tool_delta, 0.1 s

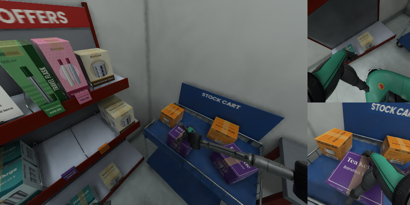R 198 616 430, -35 88 33, 68 0 74, 96, tips 19 -34 109, 21 124 112, 4 124 114, -12 126 108, -31 126 82. L -256 801 64, 31 95 -4, 71 -26 -66, 96, tips 15 12 123, 21 -106 124, 4 -106 125, -12 -107 122, -28 -104 102. Base. Head 0 36. Camera 1427, 0 61 79, 100 0 0

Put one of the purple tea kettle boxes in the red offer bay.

R493499505502500497500t495506503i499494503m500499500r500499501l500498502 L501500500500500500500 B500500500
